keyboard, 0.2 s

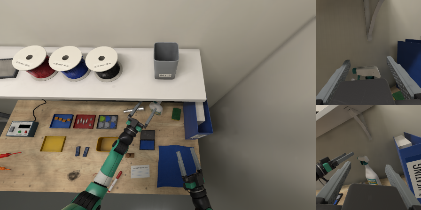R 132 616 4, -23 0 97, 86 47 21, 76. L -56 616 236, 50 0 86, 86 0 -50, 80. Base. Camera 945, 0 93 37, 100 0 0

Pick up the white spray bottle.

B 0 1 0.1
